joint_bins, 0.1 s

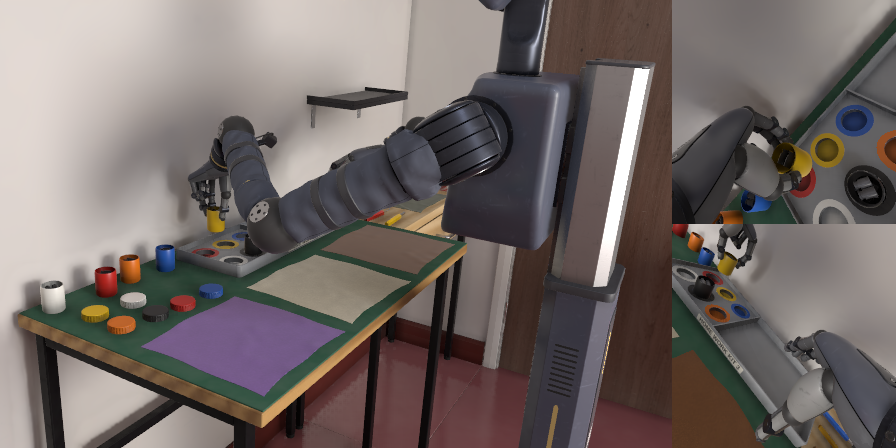R joints 70 84 -88 124 -133 27 -142, 496 -283 122, 27 12 -96, 87 41 29, 96, tips 15 -12 123, 21 106 124, 4 106 125, -13 107 122, -28 104 102. L joints 56 12 -45 76 31 -78 24, 669 44 107, -1 -1 -100, -95 30 1, 32, tips 16 -22 124, 24 -68 126, 6 -69 125, -10 -43 56, -22 -41 51. Torso joints 651. Base. Camera -226 1129 541, 45 -84 -31, -87 -49 5

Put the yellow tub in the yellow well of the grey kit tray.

128 128 128 128 128 128 128 255 128 128 128 128 128 128 128 128 128 128 128 128 128 128 128 128 123 126 123 125 131 130 45 128 128 128 128 128 128 128 128 128 128 128 128 128 128 128 128 128 128 128
